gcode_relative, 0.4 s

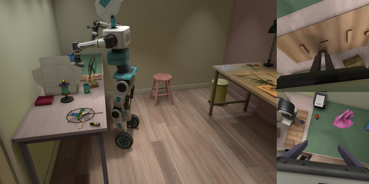R 431 -247 1072, 31 14 -94, 41 -91 0, 128. L 469 106 806, -9 41 -91, -98 -21 1, 14. Base. Camera -531 1921 1579, 17 -88 -43, -98 -18 -2

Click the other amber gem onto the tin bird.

T2 G91 G1 X0.1 Y0.0 Z6.5 A0.0 B0.0 C0.0 S0.4
